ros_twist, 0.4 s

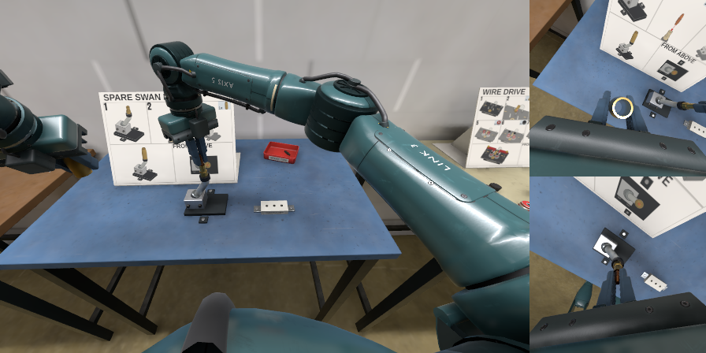R 529 54 177, 0 0 -100, 59 -80 0, 9. L 480 266 229, 54 5 -84, 9 -100 0, 26. Base. Head -13 41. Camera 112 -18 453, 74 -17 -65, -22 -98 0

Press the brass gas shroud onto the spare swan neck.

right_twist: {linear: {x: 0.001, y: 0.000, z: -0.001}, angular: {x: -0.01, y: -0.01, z: -2.09}}
right_gripper: {position: 0.000}
left_twist: {linear: {x: 0.000, y: 0.000, z: 0.000}, angular: {x: 0.00, y: 0.00, z: 0.00}}
left_gripper: {position: 0.000}
cmd_vel: {linear: {x: 0.000, y: 0.000}, angular: {z: 0.000}}
head: {pan: 0.00, tilt: 0.00}
